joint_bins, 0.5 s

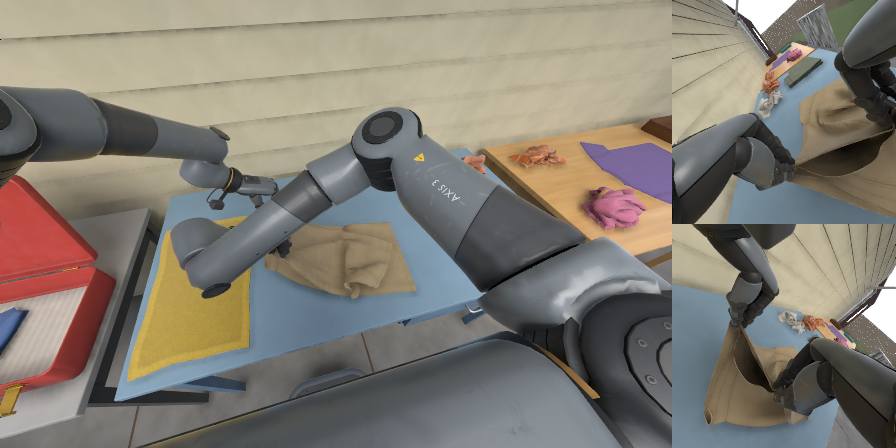R joints 94 13 -99 98 77 -107 164, 472 57 1000, 6 -12 -99, 49 -86 13, 0, tips 17 39 123, 24 51 125, 6 52 124, -13 48 121. L joints 109 33 -136 70 -158 -38 -96, 615 54 998, 2 -11 -99, -18 98 -11, 0, tips 16 -38 124, 24 -49 125, 6 -48 125, -13 -47 121. Torso joints 758. Base. Head -14 52. Camera 123 -19 1506, 60 -15 -78, -25 -97 0

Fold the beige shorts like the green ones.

129 128 128 128 129 128 128 0 128 128 128 128 128 128 128 128 128 128 128 128 129 128 128 129 128 128 128 0 128 128 128 128 128 128 128 128 128 128 128 128 163 128 128 128 128 128
